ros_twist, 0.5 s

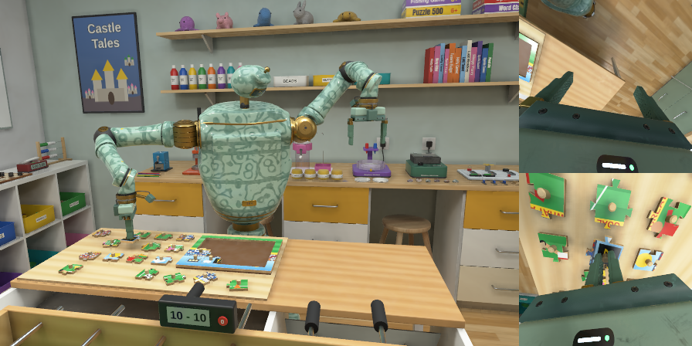R 319 -449 57, 1 0 -100, 100 5 1, 11. L 353 414 359, 0 0 -100, 0 100 0, 110. Base. Camera 1690 -174 555, -97 14 -21, 15 99 -2

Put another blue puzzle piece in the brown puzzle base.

right_twist: {linear: {x: 0.128, y: 0.202, z: 0.025}, angular: {x: -0.01, y: 0.00, z: 0.05}}
right_gripper: {position: 0.000}
left_twist: {linear: {x: 0.000, y: 0.000, z: 0.000}, angular: {x: 0.00, y: 0.00, z: 0.00}}
left_gripper: {position: 0.110}
cmd_vel: {linear: {x: 0.000, y: 0.000}, angular: {z: 0.000}}
